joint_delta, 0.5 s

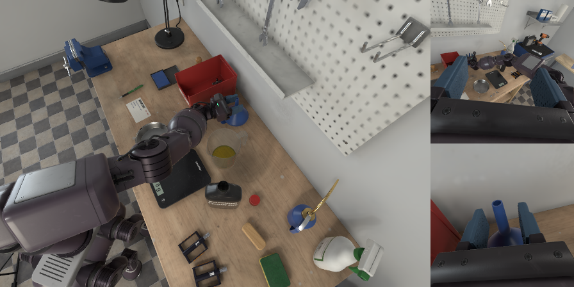R joints 54 54 -85 49 -10 -62 -51, 721 -636 92, 59 -80 -5, -80 -60 0, 46. L joints 70 50 -9 116 -68 56 6, 446 83 670, 8 -99 -7, -99 -9 10, 94. Torso joints 309. Camera 188 -722 814, 41 15 -90, 28 -96 -4

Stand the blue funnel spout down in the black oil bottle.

R500499500498500501500460
